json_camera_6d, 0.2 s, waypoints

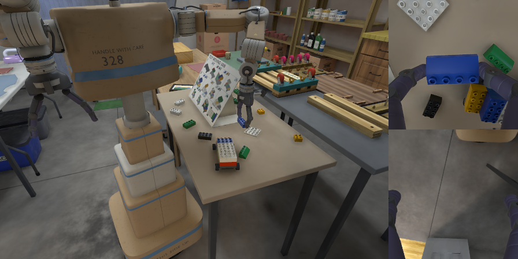R -348 -14 589, 3 84 54, 86 -30 41, 126, tips 0 -74 146, 0 74 147. L 219 -37 968, 4 84 54, 22 52 -83, 57, tips 0 36 145, 0 -37 146. Base. Camera 604, -3 -84 -54
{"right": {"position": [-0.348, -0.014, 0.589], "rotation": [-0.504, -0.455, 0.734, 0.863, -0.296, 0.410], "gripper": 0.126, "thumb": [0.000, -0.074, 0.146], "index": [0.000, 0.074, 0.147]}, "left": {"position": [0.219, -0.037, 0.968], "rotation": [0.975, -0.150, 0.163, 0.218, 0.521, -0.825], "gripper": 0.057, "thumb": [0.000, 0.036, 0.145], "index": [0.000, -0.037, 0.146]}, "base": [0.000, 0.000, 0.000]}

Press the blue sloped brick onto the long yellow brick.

{"right": {"position": [-0.348, -0.013, 0.590], "rotation": [-0.504, -0.455, 0.734, 0.863, -0.297, 0.409], "gripper": 0.126, "thumb": [0.000, -0.074, 0.146], "index": [0.000, 0.074, 0.147]}, "left": {"position": [0.184, -0.030, 0.945], "rotation": [0.919, -0.233, 0.317, 0.393, 0.487, -0.780], "gripper": 0.042, "thumb": [0.000, 0.004, 0.135], "index": [0.000, 0.009, 0.128]}, "base": [0.000, 0.000, 0.000]}
